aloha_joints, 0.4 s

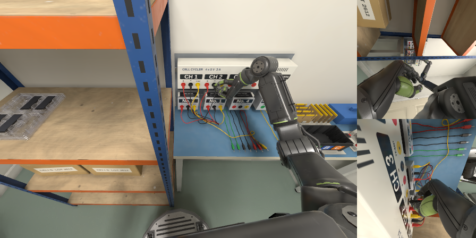R joints 45 36 -14 87 60 -92 158, 610 -276 226, 73 61 -30, -24 -18 -95, 0, tips 11 40 122, 16 59 125, 7 45 63, -10 43 56, -22 42 51. L joints -45 13 12 76 145 -105 -17, 68 212 48, -6 -75 66, -96 22 15, 10, tips 15 -34 125, 21 -59 126, 4 -59 126, -13 -60 122, -28 -62 109. Torso joints 445. Base. Head -9 49. Camera 93 -12 612, 66 -10 -75, -15 -99 0
[-0.779, 0.220, 0.215, 1.323, 2.524, -1.825, -0.303, 0.10, 0.015, -0.034, 0.125, 0.021, -0.059, 0.126, 0.004, -0.059, 0.126, -0.013, -0.060, 0.122, -0.028, -0.062, 0.109, 0.784, 0.621, -0.237, 1.520, 1.045, -1.611, 2.750, 0.00, 0.011, 0.040, 0.122, 0.016, 0.059, 0.125, 0.007, 0.045, 0.063, -0.010, 0.043, 0.056, -0.022, 0.042, 0.051, 0.445, 0.000, 0.000, 0.000, -0.149, 0.848]

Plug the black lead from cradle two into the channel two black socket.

[-0.777, 0.220, 0.215, 1.323, 2.524, -1.822, -0.301, 0.10, 0.015, -0.034, 0.125, 0.021, -0.059, 0.126, 0.004, -0.059, 0.126, -0.013, -0.060, 0.122, -0.028, -0.061, 0.109, 0.842, 0.602, -0.258, 1.448, 1.037, -1.633, 2.754, 0.00, 0.018, 0.062, 0.112, 0.021, 0.031, 0.112, 0.007, 0.045, 0.063, -0.010, 0.044, 0.056, -0.021, 0.042, 0.051, 0.445, 0.000, 0.000, 0.000, -0.149, 0.848]
